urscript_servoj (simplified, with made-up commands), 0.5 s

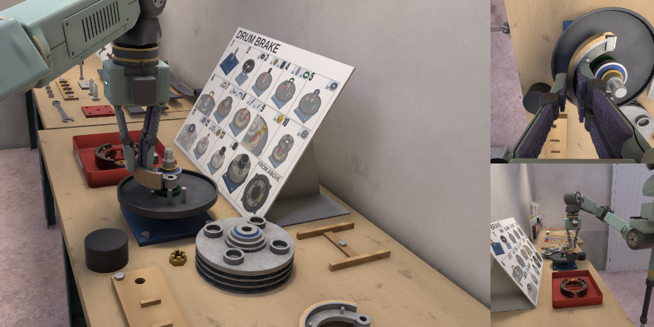R joints 61 105 -64 123 -63 102 -44, 578 29 116, 0 0 -100, 92 38 0, 10. Torso joints 567. Base. Camera 672 -670 410, 9 92 -39, 100 -7 7
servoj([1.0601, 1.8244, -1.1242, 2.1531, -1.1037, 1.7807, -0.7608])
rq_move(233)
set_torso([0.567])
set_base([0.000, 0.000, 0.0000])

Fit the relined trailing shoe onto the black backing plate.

servoj([1.0734, 1.8050, -1.1401, 2.1847, -1.1350, 1.7545, -0.7477])
rq_move(255)
